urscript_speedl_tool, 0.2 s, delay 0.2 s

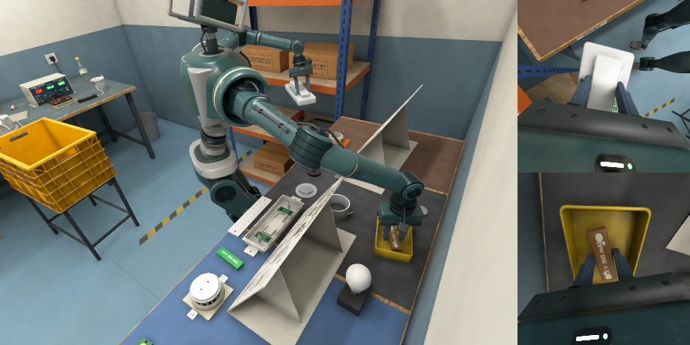R 345 735 582, 1 100 1, -99 1 12, 34. L 168 576 1404, 7 94 -34, -98 0 -21, 43. Base. Camera 754, -6 61 79, 99 10 0

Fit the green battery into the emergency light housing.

speedl(in_tool([-0.002, -0.001, -0.029, 0.00, 0.00, 0.00]), a=5) # right
rq_move(159) # right
speedl(in_tool([0.000, 0.000, 0.000, 0.00, 0.00, 0.00]), a=5) # left
rq_move(177) # left
set_base([0.000, 0.000, 0.00])
